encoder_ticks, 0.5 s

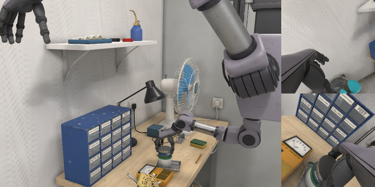R joints -4 7 103 6 -62 2, 460 -307 101, 0 0 -100, 100 0 0, 64, tips 15 8 125, 24 86 125, 5 87 125, -14 81 122, -35 81 110. L joints -22 147 65 -20 54 163, 592 425 714, 0 0 -100, -100 0 0, 96, tips 15 12 123, 26 -105 124, 5 -106 125, -16 -106 122, -40 -102 103. Torso joints 646. Base. Camera 21 949 729, 41 -88 -23, -91 -42 0
1999,2127,3225,2114,1344,2068,64,15,8,125,24,86,125,5,87,125,-14,81,122,-35,81,110,1797,3717,2782,1816,2660,3902,96,15,12,123,26,-105,124,5,-106,125,-16,-106,122,-40,-102,103,646,0,0,2048

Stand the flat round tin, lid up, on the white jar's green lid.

1998,2127,3219,2114,1353,2068,68,15,5,124,24,89,125,5,88,125,-14,82,122,-35,82,110,1797,3717,2782,1817,2660,3902,96,15,12,123,26,-105,124,5,-106,125,-16,-106,122,-40,-102,103,646,0,0,2048
